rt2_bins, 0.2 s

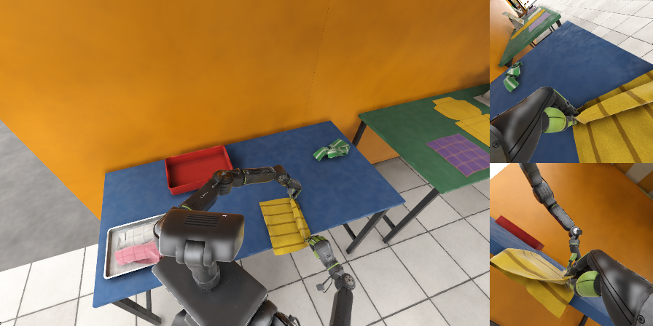R 486 -126 827, 33 75 -58, 24 52 82, 0, tips 15 50 122, 23 56 127, 4 50 126, -12 49 122, -29 51 109. L 652 70 825, -13 -2 -99, -83 54 10, 0, tips 12 -44 125, 23 -52 126, 7 -55 127, -13 -49 122, -28 -51 110. Base. Camera -52 -202 1909, 51 44 -74, 64 -77 -2

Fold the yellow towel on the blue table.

0 128 127 128 128 128 128 189 126 104 133 129 146 131 128 142 130 128 140 128 129 137 128 131 127 129 128 128 128 196 126 154 134 129 110 131 128 114 130 128 118 128 128 119 128 128 128 128
